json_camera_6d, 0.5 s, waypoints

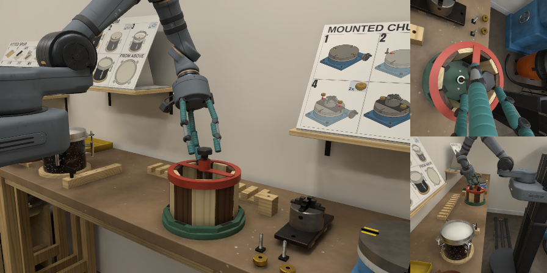R -7 37 898, 17 92 -35, 26 -39 -88, 64. Base. Camera 414, 1 -98 -22
{"arm": {"position": [-0.007, 0.037, 0.898], "rotation": [0.948, -0.061, 0.311, 0.264, -0.389, -0.883], "gripper": 0.064}, "base": [0.000, 0.000, 0.000]}

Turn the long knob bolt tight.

{"arm": {"position": [-0.007, 0.002, 0.893], "rotation": [0.847, 0.027, 0.530, 0.508, -0.333, -0.795], "gripper": 0.064}, "base": [0.000, 0.001, 0.000]}
